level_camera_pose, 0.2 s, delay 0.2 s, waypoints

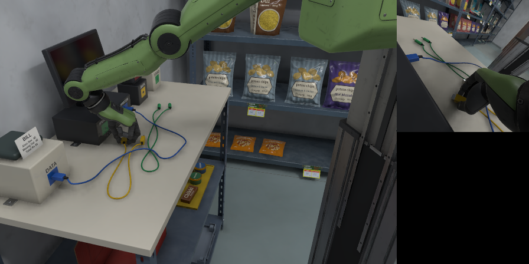R -230 521 886, -10 99 12, 98 8 16, 12, tips 14 35 124, 23 62 126, 6 62 125, -10 40 62. Base. Camera 539, 0 49 87, 100 0 0
R442630472490599512598508516012t500500500i500500500m500500500r500500500 B500500500

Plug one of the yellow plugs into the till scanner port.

R442630472490599512598508516000t505530486i498483495m499486493r500500498
